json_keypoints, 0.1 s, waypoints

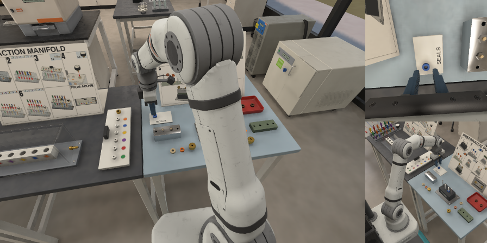R 559 190 901, 0 -1 -100, -100 -4 0, 28. Camera 2 139 1423, 67 -9 -74, -14 -99 0
{"arm": {"points": [558.6, 191.2, 1021.5, 582.8, 191.1, 901.5, 535.1, 189.3, 901.4]}}

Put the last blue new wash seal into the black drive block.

{"arm": {"points": [558.3, 188.6, 1010.9, 583.1, 188.9, 891.1, 535.4, 187.0, 890.7]}}
